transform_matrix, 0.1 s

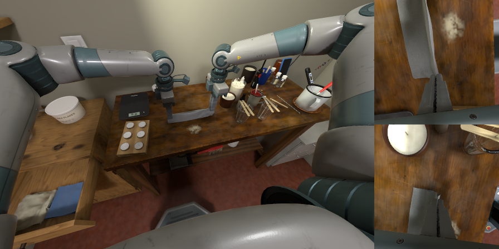R 572 -270 220, 0 0 -100, -100 0 0, 2. L 571 -44 219, 0 0 -100, -100 0 0, 2. Base. Head -14 50. Camera 131 -21 676, 61 -16 -77, -25 -97 0
right matrix: 0.001 -1.000 0.001 0.572 -1.000 -0.001 -0.001 -0.270 0.001 -0.001 -1.000 0.220; gripper: 0.002
left matrix: 0.001 -1.000 0.003 0.571 -1.000 -0.001 0.003 -0.044 -0.003 -0.003 -1.000 0.219; gripper: 0.002
base: 0.000 0.000 0.000
head: -0.251 0.878

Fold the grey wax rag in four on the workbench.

right matrix: 0.002 -1.000 -0.001 0.547 -1.000 -0.002 0.001 -0.270 -0.001 0.001 -1.000 0.200; gripper: 0.000
left matrix: 0.002 -1.000 0.000 0.547 -1.000 -0.002 0.003 -0.042 -0.003 0.000 -1.000 0.199; gripper: 0.000
head: -0.251 0.877
